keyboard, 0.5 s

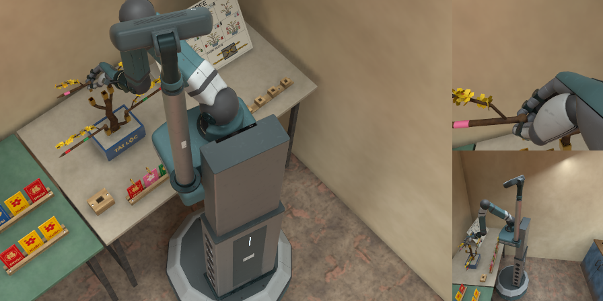R -474 1804 1253, -75 64 -14, -19 -2 98, 8, tips 16 35 125, 21 57 126, 4 59 126. Base. Camera 2172, 0 88 48, 100 1 0

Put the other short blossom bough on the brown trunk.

> a11 f25 s6 k1 q3 l5 x8
